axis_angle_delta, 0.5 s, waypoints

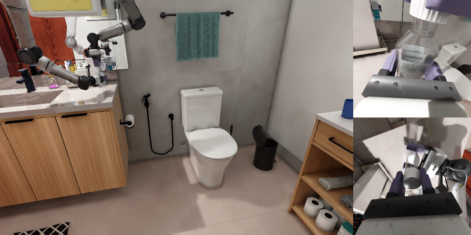R 300 -28 1136, -2 0 -100, -100 8 2, 35. L 309 -34 1036, 87 -50 -5, -50 -87 1, 60. Base. Camera -1209 -321 1385, 89 -16 -44, -19 -98 -3

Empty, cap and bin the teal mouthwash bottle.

right position: 0.0 0.0 -0.3; gripper: 0.0
left position: 0.0 0.0 0.0; rotation: -0.77 0.63 -0.08 0.1; gripper: 5.1
base: 0.0 0.0 0.0
